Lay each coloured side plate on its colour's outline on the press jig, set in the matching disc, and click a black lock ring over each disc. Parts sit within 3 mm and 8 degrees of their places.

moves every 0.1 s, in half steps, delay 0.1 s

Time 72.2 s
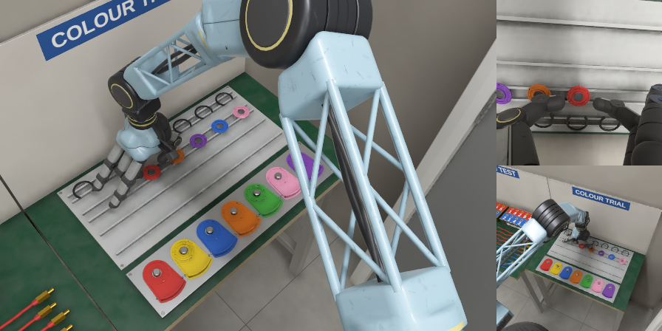C554 R458734413499600498428498431045t500465658i530622659m500533660r470625657e524583362

hold
hold
hold
R502504500
R502508500
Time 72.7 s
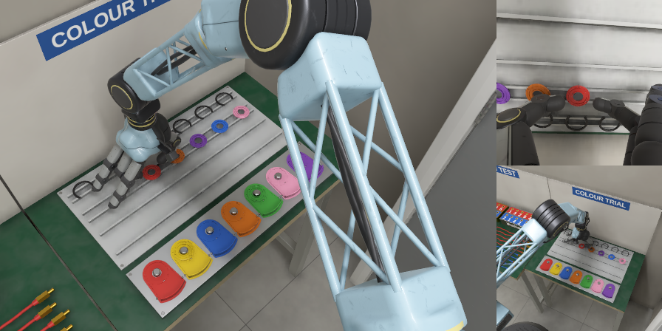C554 R458734413498600499428498431045t500465658i530622659m500533660r470625657e524583362

R504512502
R502512502t500504500i500503498m500498500
R500512500t500507500m500495500
Rm500495500e502508504
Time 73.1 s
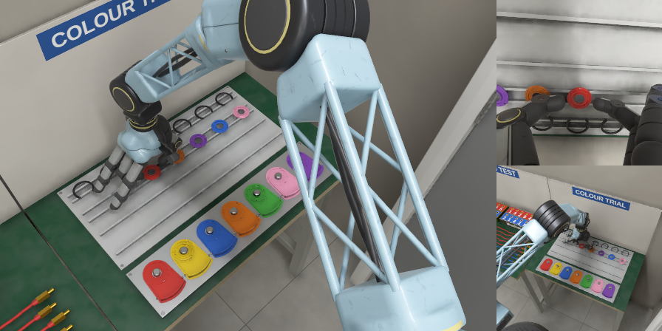C554 R459736413498600499428498431044t500465658i530623659m500533660r470625657e524585363

R500504500t500505500m500495500
Rt500499500m500499499
Rt500500499i500497502m500495498r500497502
Ri500493506r500493506
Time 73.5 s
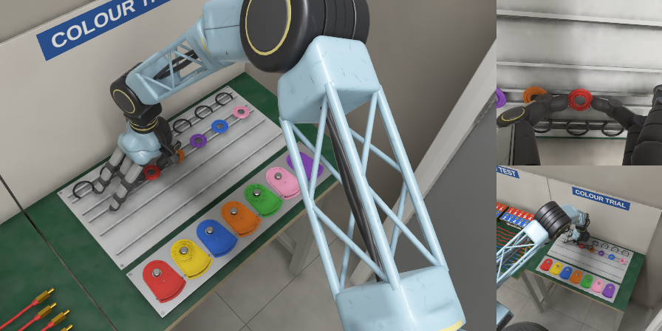C554 R459737413498600499428498431036t500470658i530624657m500530661r470625657e524586363

Rt500502498i500492506m500495498r500493506
R500494500t500502499i500493505m500497499r500492506
R500486500i500494505r500492506
R500472496m500498499
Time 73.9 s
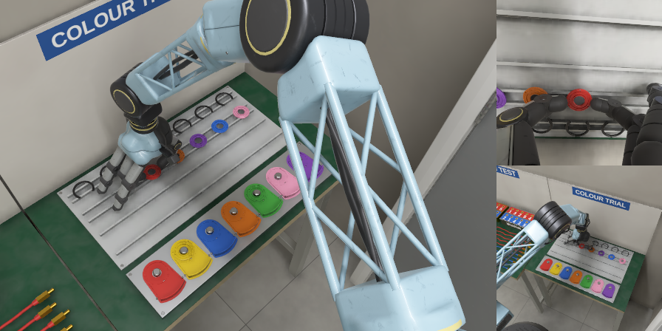C554 R459737413498600499428498431036t500469658i530616663m500529660r470617663e524586363

R503460488r500499501
R505460468t500501499i500499500r500502499
R509474443t500501500i500502499r500503498
R512492415i500503498r500503498
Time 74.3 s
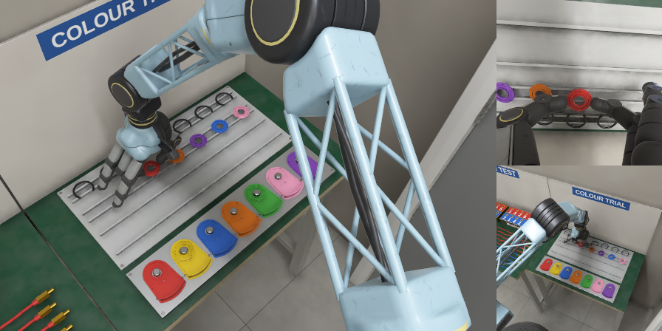C554 R459730411498600499428498431037t500469658i530613666m500529660r470613666e525579361

R516498397i500503498r500502498
R517498385498500500500i500504496m500499500r500502498
R519498383r500502498
R519500383
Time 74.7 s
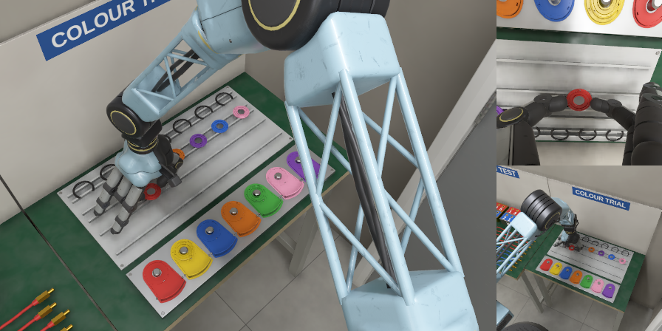C554 R462729391498600499428498431037t500469658i530614666m500528660r470616664e523568354

R517500383
R517502383i500507495r500501499
R519504385498500500500
R518508397
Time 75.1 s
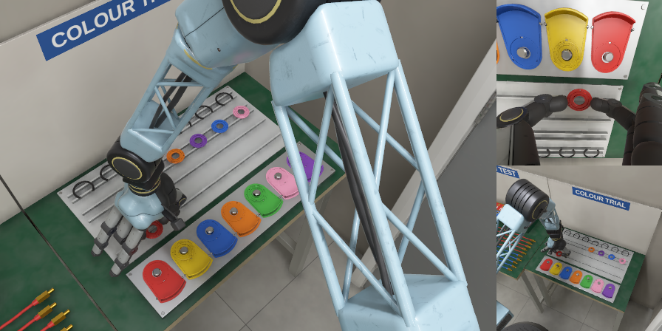C554 R465729367498600499428498431037t500469658i530616665m500529660r470618663e517558345

R514514417i500502498
R508518442498500500500i500499501
R505516470
R503508490
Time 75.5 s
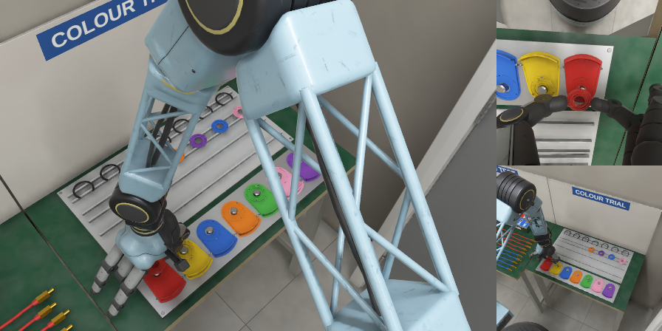C554 R468732350498600498428497431037t500469658i530620661m500529660r470618662e509554337

Ri500501499
hold
hold
R500504500i500499500
